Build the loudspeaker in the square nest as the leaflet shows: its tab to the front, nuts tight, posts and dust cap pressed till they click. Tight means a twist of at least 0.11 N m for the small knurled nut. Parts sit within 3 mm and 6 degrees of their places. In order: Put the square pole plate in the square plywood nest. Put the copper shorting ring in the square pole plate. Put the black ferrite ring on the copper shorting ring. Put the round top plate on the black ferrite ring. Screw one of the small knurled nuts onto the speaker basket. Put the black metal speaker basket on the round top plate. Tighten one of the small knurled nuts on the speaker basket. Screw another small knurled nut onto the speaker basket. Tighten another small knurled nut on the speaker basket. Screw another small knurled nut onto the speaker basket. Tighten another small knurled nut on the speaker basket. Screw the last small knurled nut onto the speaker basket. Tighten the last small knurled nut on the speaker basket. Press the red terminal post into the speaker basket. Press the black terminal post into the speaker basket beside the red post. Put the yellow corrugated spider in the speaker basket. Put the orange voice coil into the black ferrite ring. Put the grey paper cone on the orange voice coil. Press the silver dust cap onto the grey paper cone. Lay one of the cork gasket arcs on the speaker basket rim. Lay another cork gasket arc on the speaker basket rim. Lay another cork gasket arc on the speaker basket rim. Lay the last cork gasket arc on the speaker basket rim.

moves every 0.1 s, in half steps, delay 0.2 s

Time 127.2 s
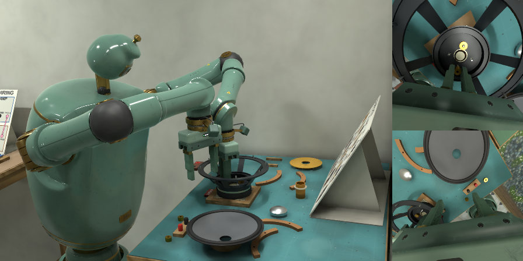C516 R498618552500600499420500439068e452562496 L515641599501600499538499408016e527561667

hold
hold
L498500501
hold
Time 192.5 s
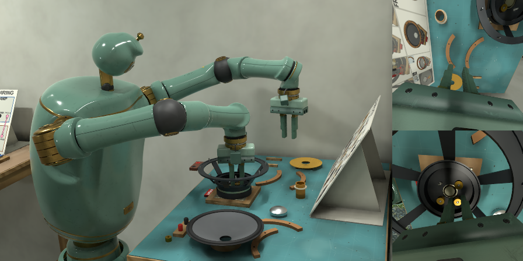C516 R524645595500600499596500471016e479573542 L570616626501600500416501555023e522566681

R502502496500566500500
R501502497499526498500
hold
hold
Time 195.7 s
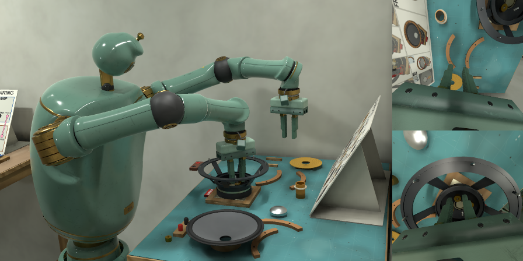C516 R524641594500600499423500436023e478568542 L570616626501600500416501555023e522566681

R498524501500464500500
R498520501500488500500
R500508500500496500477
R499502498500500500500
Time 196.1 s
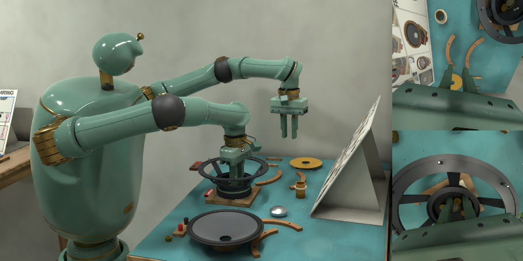C516 R524645594500600499442499418019e478570542 L570617626501600500416501555023e522566681

hold
hold
R497500499500508500500
R497500499500546500500
R497500499500586500500
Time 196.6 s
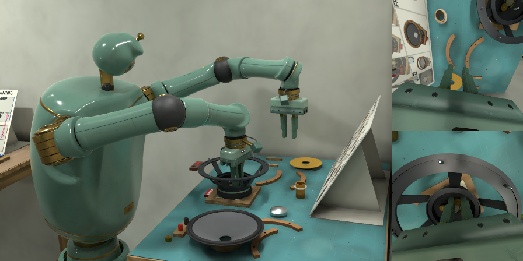C516 R524645595500600499442499419015e478570542 L570617626501600500416501555023e522566681

R497500499500608500500
R498500501500614500500
R498500501500614500500
R498500501500612500500
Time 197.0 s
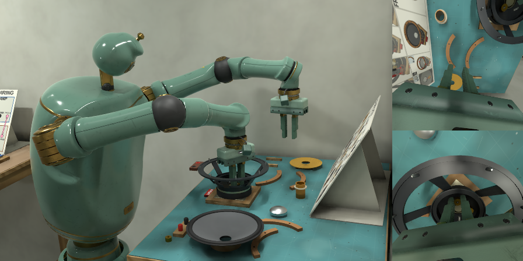C516 R523645594500600499406500467015e478570542 L570617626501600500416501555023e522566681

R498500501500612500500
R499500503500612500500
R499500503500610500500
R499500503500610500500
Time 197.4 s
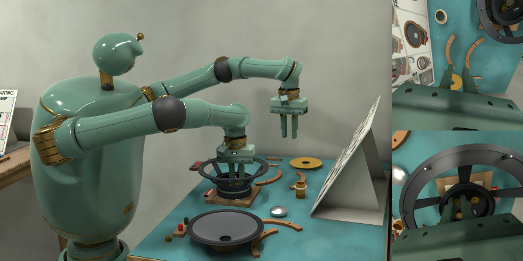C516 R523645594500600499412500547015e478571542 L570616626501600500416501555023e522566681

R501502502500614500500
R501502502500612500500
R501502502499612498500
R502502503499612498500
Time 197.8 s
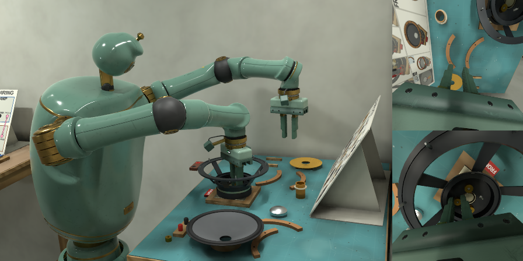C516 R523645595499600499483501599015e479572542 L570616626501600500416501555023e522566681

R503502501500612500500
R503502501502612499500
R503502501499612498500
R503502501499612498500
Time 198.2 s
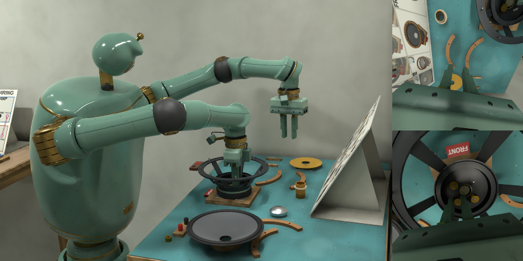C516 R523645595499600499552501585015e479573542 L570616626501600500416501555023e522566681

R504502500500612500500
R503502498500612500500
R503502498499612498500
R503502498499612498500
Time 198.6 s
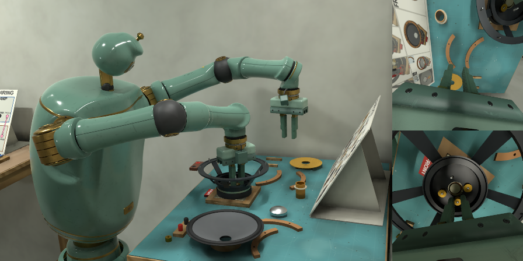C516 R523645595499600499599501511015e479574542 L570616626501600500416501555023e522566681

R503502498500612500500
R502502496500606500500
R502502496499568498500
R501502497499526498500
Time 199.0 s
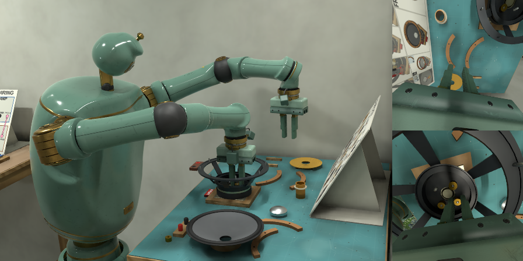C516 R524645595499600499582500443015e479575541 L570616626501600500416501555023e522566681

hold
hold
R501502497500498500515
R501502497500498500503
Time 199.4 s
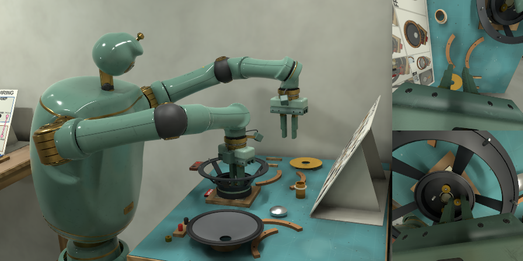C516 R524645595500600499569500428015e479575541 L570616626501600500416501555023e522566681

R502500496
R499488498499494498500
R500476500499482498500
R500478500500446500500
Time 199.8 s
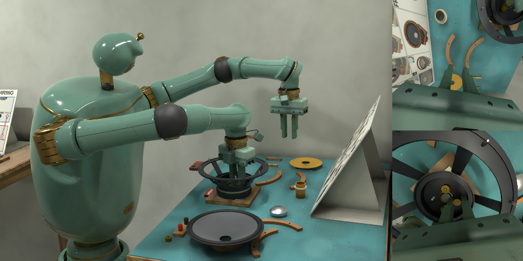C516 R524645595500600499570500429019e479574541 L570617626501600500416501555023e522566681

R500488500500408500500
R498498501500390500500
R498500501500388500500
R498500501499388498500
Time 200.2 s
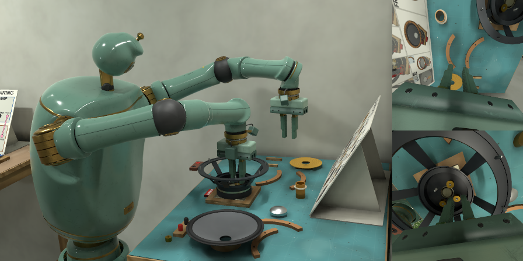C516 R524641595500600499597500478018e478572541 L570616626501600500416501555023e522566681

R498500501499388498500
R498502501500388500500
R498502501500386500505
R498502501500386500500
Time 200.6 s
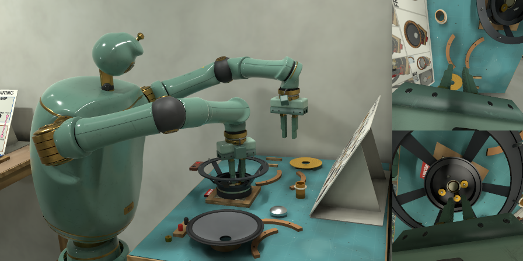C516 R524641595500600499588500547018e478571542 L570616626501600500416501555023e522566681

R498500501500386500500
R498500501500388500500
R497502499500388500500
R497502499500388500500
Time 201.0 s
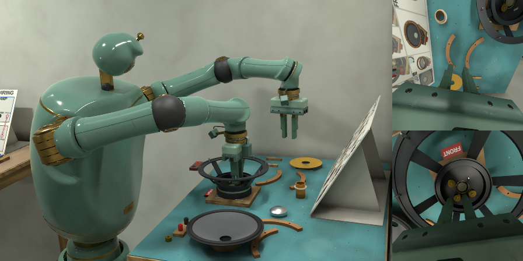C516 R524641595500600499516501599023e478570542 L570616626501600500416501555023e522566681

R497502499500386500500
R497500499502388499500
R497500499502388499500
R499502498500388500500
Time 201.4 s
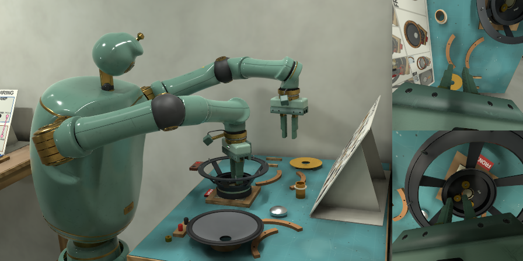C516 R523641595500600499447501585023e478569542 L570616626501600500416501555023e522566681

R500508500500394500500
R498518501500428500500
R497526499500464500500
R497520499500488500500
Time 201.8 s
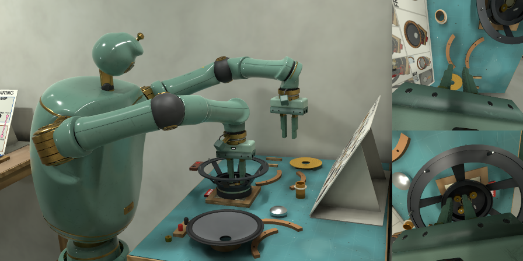C516 R523642595500600499403500524023e478569542 L570616626501600500416501555023e522566681

R500508500500496500477
hold
hold
hold
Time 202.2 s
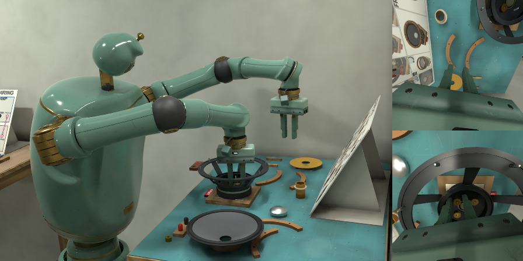C516 R523645595500600499401500514016e478571542 L570616626501600500416501555023e522566681

R498502501500508500500
R498502501500546500500
R498502501500588500500
R498502501500608500500
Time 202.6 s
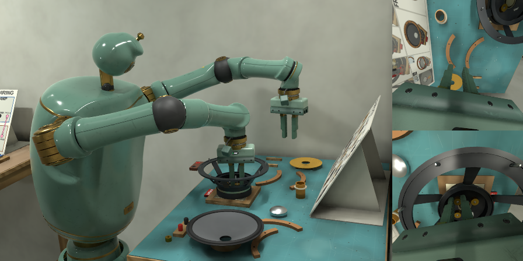C516 R523645595500600499402500520015e478571542 L570616626501600500416501555023e522566681

R499502503500614500500
R499502503500612500500
R501502502500612500500
R501502502500614500500
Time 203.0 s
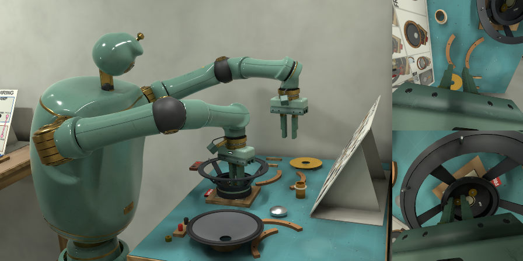C516 R523645595500600499444501583015e479572542 L570616626501600500416501555023e522566681

R501502502500616500500
R501502502500614500500
R501502502500616500500
R499500503500614500500
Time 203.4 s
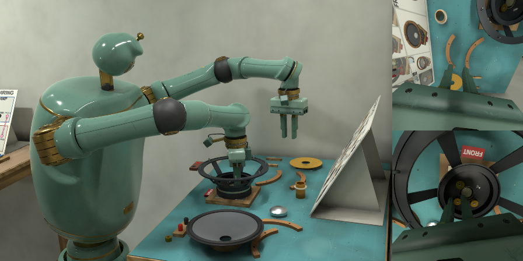C516 R524645595500600499533501595016e479572542 L570617626501600500416501555023e522566681

R499500503500606500500
R499500503500568500500
R501500502502526499500
hold
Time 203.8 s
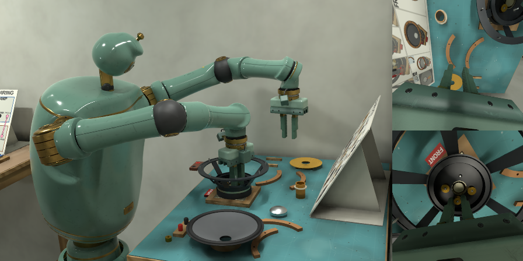C516 R524645595499600499584501554016e479573542 L570616626501600500416501555023e522566681

hold
R501500502499542498500
R503500501499578498500
R501500502500562500500
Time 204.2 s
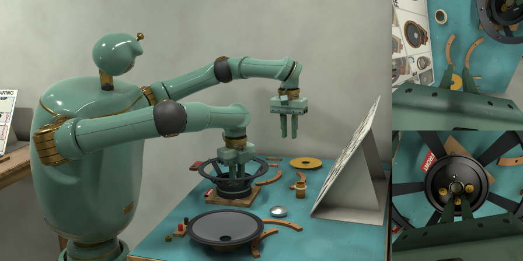C516 R524645595500600499591501540016e479573541 L570616626501600500416501555023e522566681

hold
R503502501502506499500
hold
hold
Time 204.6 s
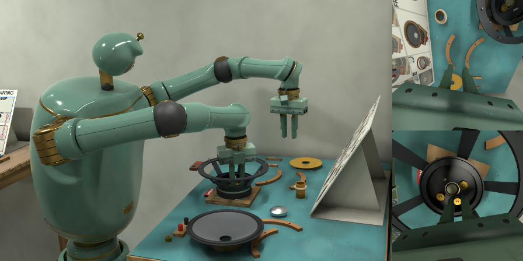C516 R523645595499600499599501514016e479574541 L570616626501600500416501555023e522566681

R503502501499500498515
R503502501499500498506
hold
hold
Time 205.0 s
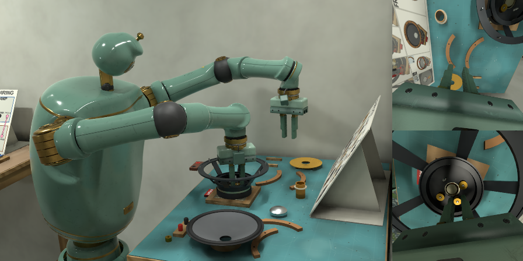C516 R524645595500600499599500513022e479574541 L570617626501600500416501555023e522566681

R497496499500498500500
R496474498500496500500
R491448493500492500508
R481422479500480500500
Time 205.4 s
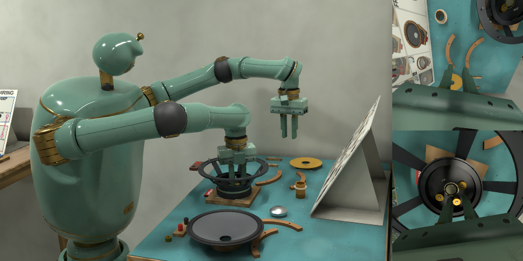C516 R524645595500600499599500514022e479572541 L570617626501600500416501555023e522566681

R467414464500462500500
R450428443500442500500
R435458429500426500500
R426484418498416501500
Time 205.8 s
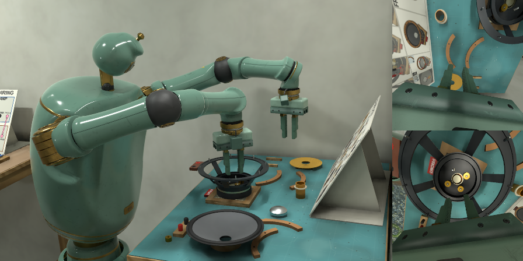C516 R517627587501600499592500540030e473561532 L570616626501600500416501555023e522566681

R423502413499412503500
R422518411499410503500
R423528413498410501500
R426536414498412501500
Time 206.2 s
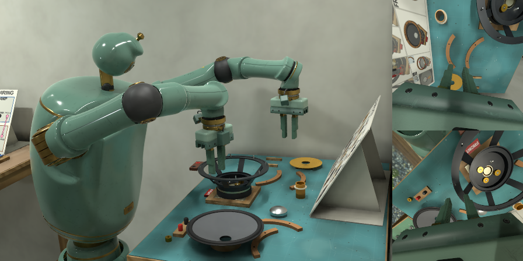C516 R504625572501600500559500581030e462558512 L570617626501600500416501555023e522566681

R427540416499414503500e430506425
R428544417499416503500
R426548418498416501500
R432554424498422501500
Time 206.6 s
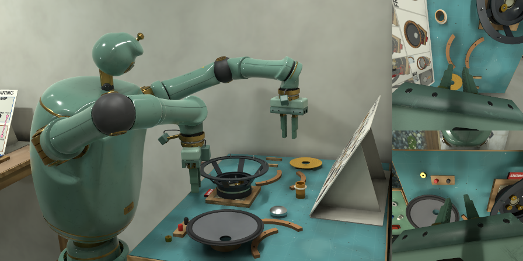C516 R489633555500600500499500600030e447559495 L570617626501600500416501555023e522566681

R439558432498430501500
R452552447498446501500
R468540466500464500500
R484522484500482500500
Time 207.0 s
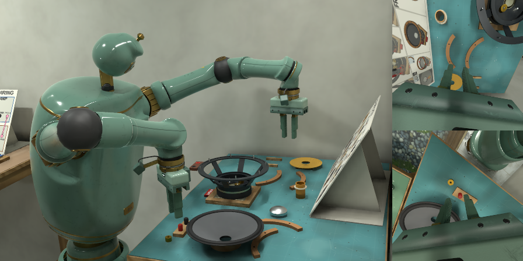C516 R474644539500600500444500583030e433565485 L570616626501600500416501555023e522566681

R494510494
hold
hold
hold
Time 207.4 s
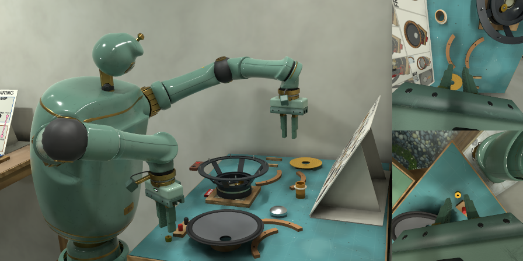C516 R472647536500600500438500578030e431567483 L570616626501600500416501555023e522566681

R497516499
R497532499498500501500
R497536499
R498532501
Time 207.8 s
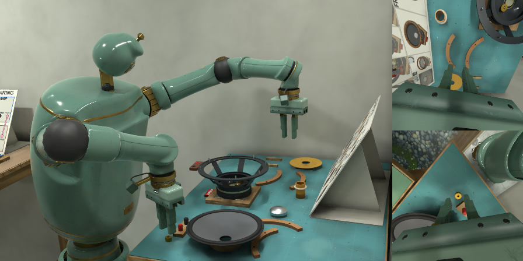C516 R472650536500600500438500578030e432568483 L570616626501600500416501555023e522566681

R498522501
R498514501
hold
hold
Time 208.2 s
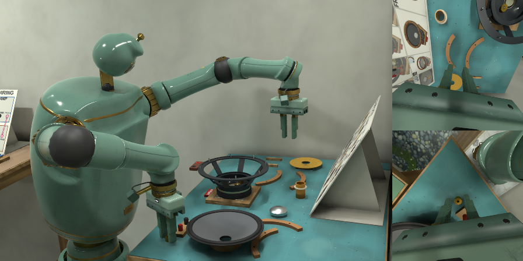C516 R472655536499600499438500578030e434570483 L570616626501600500416501555023e522566681

hold
R499500498500500500470
hold
R500502500
hold
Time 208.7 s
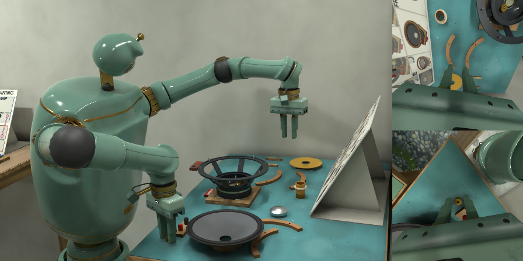C516 R472655536499600499438500578016e433571483 L570616626501600500416501555023e522566681

hold
hold
R498478501e495480503
R498450501
R498424501
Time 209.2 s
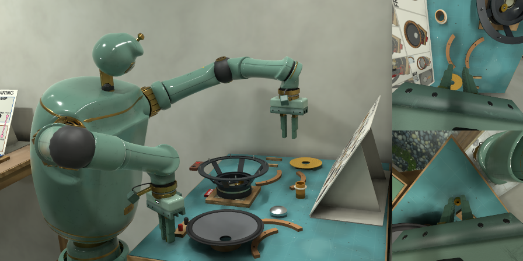C516 R472654536500600499438500578015e433569483 L570617626501600500416501555023e522566681

R502412508500494500500
R519426535501476502500
R538450564501454502500
R552468581500440500500
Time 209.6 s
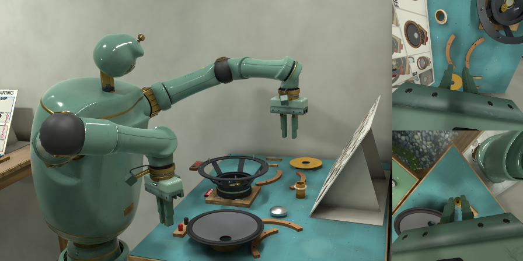C516 R472639537500600499435501576015e431560486 L570616626501600500416501555023e522566681

R555474586500436500500
R555474588502436499500e578472572
R555474588502436499500
R555474588502434499500
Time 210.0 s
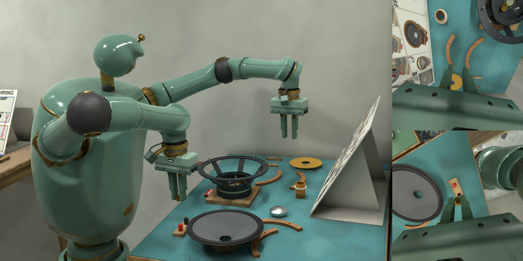C516 R485631556499600499407500538015e448554499 L570616626501600500416501555023e522566681

R555476588502434499500
R556478587502436499500
R556482587502434499500
R556494587502434499500
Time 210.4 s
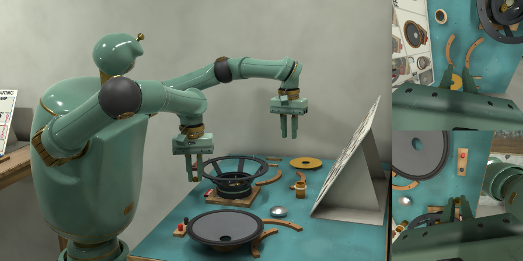C516 R495625572499600499400499497015e461551515 L570617626501600500416501555023e522566681

R557506589501434497500
R554530584501438497500
R550548577502442499500
R547558572502446499500
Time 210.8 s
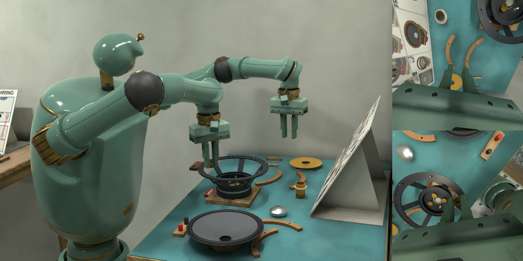C516 R509626592500600498415499447015e471554534 L570616626501600500416501555023e522566681

R543558565501450497500
R530550547501464497500
R519540528501478497500
R510524513501490497500
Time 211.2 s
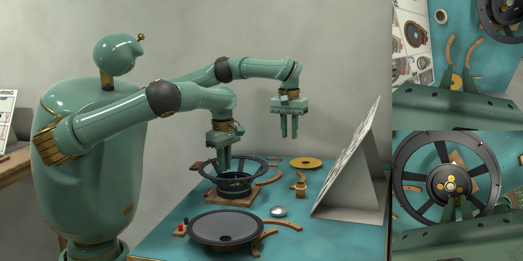C516 R517637605500600499438499422015e477564548 L570617626501600500416501555023e522566681

hold
hold
hold
hold
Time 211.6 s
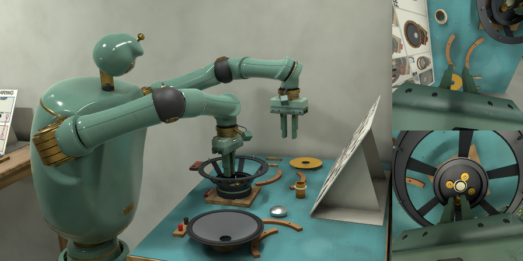C516 R518640607501600499441500419015e478566550 L570616626501600500416501555023e522566681

R500510500
R500518500
R500520500
R498514501
R498508501
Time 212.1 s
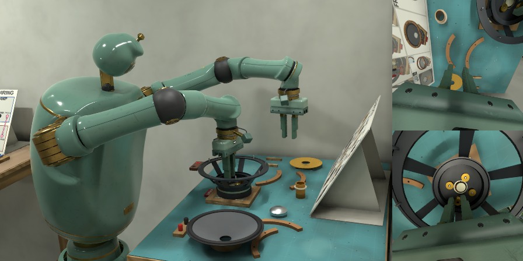C516 R519642607501600499441499419015e478568550 L570617626501600500416501555023e522566681

hold
hold
R498506501499498498500
R498510501498498497500
hold
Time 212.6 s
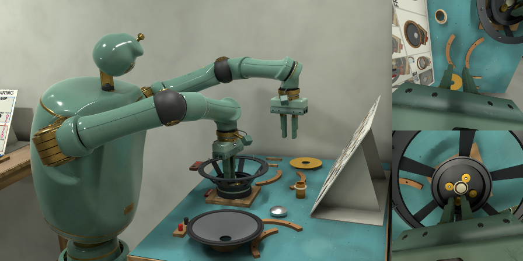C516 R519643607501600499441500419015e479568551 L570616626501600500416501555023e522566681

R497504499500508500500
R497504499501548502500
R497504499502592503500
R497504499504616502500
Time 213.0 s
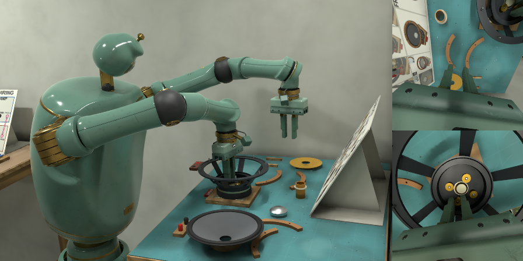C516 R519644607502600498438500422016e479569551 L570616626501600500416501555023e522566681

R497504499503620501500
R497504499500620500500
R497504499500620500500
R497504499500622500500
